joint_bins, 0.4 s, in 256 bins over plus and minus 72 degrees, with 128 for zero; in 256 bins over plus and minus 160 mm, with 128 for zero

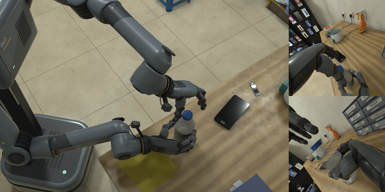R joints 17 17 -15 92 29 -22 76, 718 -122 89, 47 86 -20, 87 -48 0, 57, tips 16 9 124, 27 82 125, 6 83 125, -16 82 121. L joints 107 2 -89 24 -107 76 -88, 720 -122 208, 21 -15 -97, -75 -66 -7, 80, tips 16 1 124, 28 -93 125, 6 -98 125, -13 -40 66. Torso joints 687. Camera 679 -672 1121, -10 53 -84, 98 19 1

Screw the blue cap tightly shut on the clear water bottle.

128 128 128 128 128 128 128 112 128 128 128 128 128 128 128 128 128 128 128 128 126 127 127 129 127 126 130 162 128 128 128 128 136 128 128 140 128 128 128 128 128
